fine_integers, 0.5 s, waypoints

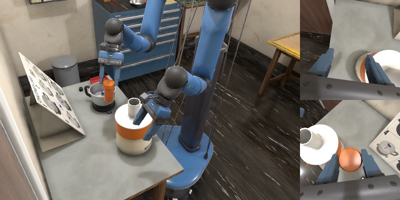R 489 107 262, 33 48 -81, 84 -54 3, 50. L 465 374 225, 52 0 -85, 0 -100 0, 72. Camera 743 915 860, -38 -67 -63, -89 46 4
48929,10663,26238,-24084,-13398,-8006,5026,46454,37367,22508,30198,-22,8503,7156

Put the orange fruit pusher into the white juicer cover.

46835,16119,36444,-22876,-14165,-8675,3852,46446,37361,22517,30198,-22,8504,7156
